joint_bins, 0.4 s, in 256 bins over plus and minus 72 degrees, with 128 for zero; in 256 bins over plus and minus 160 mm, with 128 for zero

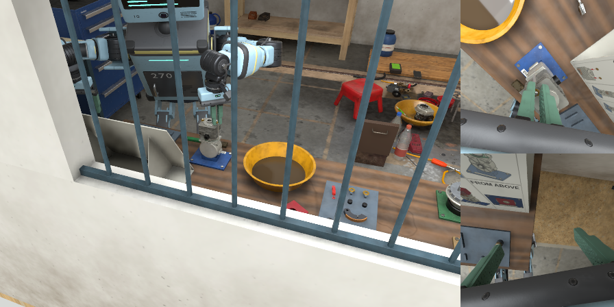R joints 140 54 -88 104 -76 103 -127, 496 -284 167, -1 -1 -100, 0 -100 1, 110. L joints 139 33 -90 76 101 -101 -118, 601 216 178, 1 0 -100, 30 -95 0, 9. Torso joints 306. Base. Camera 1686 266 846, -80 0 -60, 0 100 -1

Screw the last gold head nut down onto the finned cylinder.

128 128 128 128 128 128 128 255 127 128 129 128 127 128 119 55 128 128 128 128
